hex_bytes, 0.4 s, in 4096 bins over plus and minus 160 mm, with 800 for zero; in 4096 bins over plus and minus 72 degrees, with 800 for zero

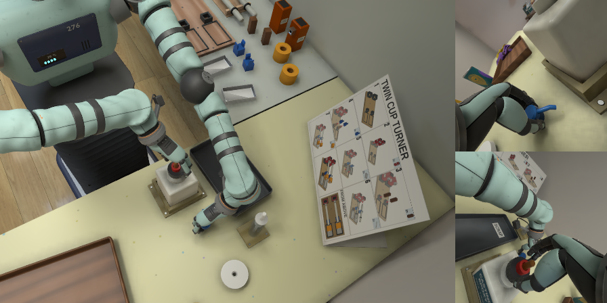R -51 794 393, 1 100 1, 82 0 -57, 45, tips 13 10 105, 18 68 105, 3 68 105. L 34 955 289, 0 100 0, 82 0 57, 20, tips 13 -21 105, 18 -53 106, 4 -53 105. Base. Camera 973, 9 87 48, 99 -10 0

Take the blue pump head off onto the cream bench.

8007F98307FC7EA804713800800800800800800800800800800800800800800800CD7800800800800800800800800800800800800
